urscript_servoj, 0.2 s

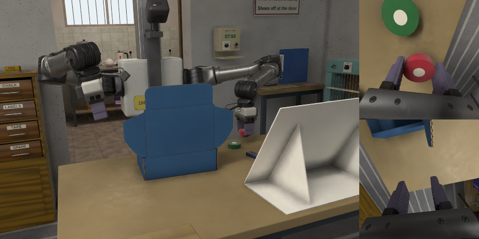R joints 111 36 -101 63 113 -95 -61, 640 -288 228, -1 17 -98, 100 -3 -2, 42. L joints 111 61 -116 119 95 -78 -36, 445 304 54, 0 0 -100, -100 3 0, 53. Torso joints 174. Base. Camera 1599 -323 431, -93 27 -24, 29 96 -3
servoj([1.9300, 0.6323, -1.7547, 1.0916, 1.9763, -1.6640, -1.0642]) # right
rq_move(140) # right
servoj([1.9300, 1.0636, -2.0296, 2.0761, 1.6539, -1.3625, -0.6359]) # left
rq_move(111) # left
set_torso([0.174])
set_base([0.000, 0.000, 0.0000])

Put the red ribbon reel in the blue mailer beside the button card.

servoj([1.9302, 0.6314, -1.7550, 1.0871, 1.9755, -1.6656, -1.0676]) # right
servoj([1.9326, 0.9246, -1.9688, 1.9763, 1.7294, -1.3891, -0.6067]) # left
rq_move(118) # left
